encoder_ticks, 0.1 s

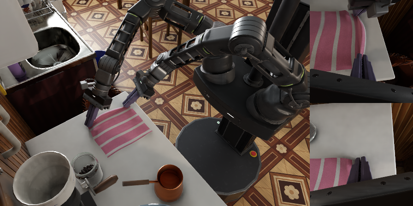R joints 51 49 55 96 98 -32 23, 688 -266 880, 59 16 -79, 26 -97 0, 2. L joints -51 59 4 95 88 -39 111, 507 -260 882, 68 -19 -71, -28 -96 -1, 2. Torso joints 537. Camera 785 322 1659, -38 -51 -77, -80 60 0
2633,2609,2677,3142,3165,1685,2315,2,1468,2717,2098,3131,3052,1603,3309,2,537

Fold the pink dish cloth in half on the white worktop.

2619,2586,2694,3149,3186,1663,2325,4,1481,2664,2107,3166,3070,1605,3282,4,537
